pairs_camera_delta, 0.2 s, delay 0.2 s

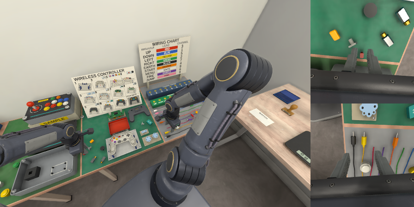R 90 146 734, -1 66 75, -49 -66 57, 51. L -400 265 670, 0 66 75, 40 69 -61, 20. Base. Camera 1528, 0 -66 -75

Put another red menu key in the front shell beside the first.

L: position x=-20 y=+16 z=+3 rotation rx=+0.0 ry=-0.3 rz=-0.3
